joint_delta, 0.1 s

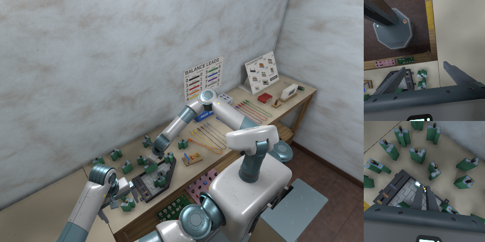R joints 103 0 -111 100 -108 60 78, 593 161 101, 38 21 -90, 50 -87 0, 11. L joints 101 84 -71 136 -67 109 -124, 343 421 256, 0 0 -100, 0 100 0, 128. Torso joints 655. Base. Camera -139 413 1093, 61 -43 -66, -60 -80 -5

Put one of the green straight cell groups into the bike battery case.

R493498492500489493507489 L501500501500501501501500 T499 B500500500
